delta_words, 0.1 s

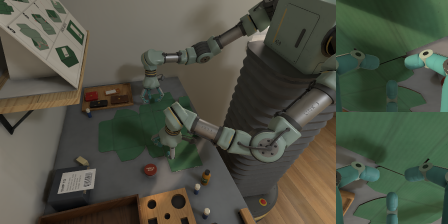R -80 661 814, -1 98 -21, 28 -20 -94, 40, tips 0 -28 133, 24 14 132, -24 14 132. L 10 659 491, -13 98 17, 25 19 -95, 40, tips 0 28 133, 24 -14 133, -24 -14 133. Base. Camera 696, 2 67 74, 100 -2 0

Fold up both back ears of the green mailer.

R left 25 down 14 near 7 tipleft 1 open 1t500500500i501500500m500501500 L left 24 down 14 near 6 tipaway 0 open 1t500500500i500500501m500500501 B500500500
